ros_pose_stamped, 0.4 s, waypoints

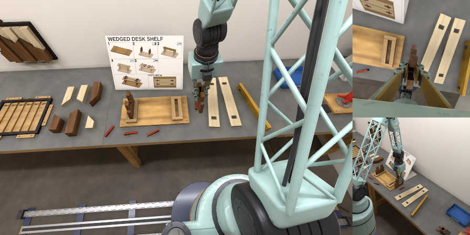R 542 51 139, 0 -4 -100, 6 -100 4, 17. Base. Camera 47 205 780, 51 -4 -86, -7 -100 0
pose: {position: {x: 0.5422, y: 0.0514, z: 0.1390}, orientation: {x: 0.999, y: 0.032, z: -0.002, w: 0.018}}
gripper: {position: 0.0173}
base: {forward: 0.0000, left: 0.0000, turn_left: 0.000}

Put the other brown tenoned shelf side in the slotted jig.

pose: {position: {x: 0.5532, y: 0.1481, z: 0.1255}, orientation: {x: 1.000, y: 0.029, z: 0.001, w: 0.004}}
gripper: {position: 0.0086}
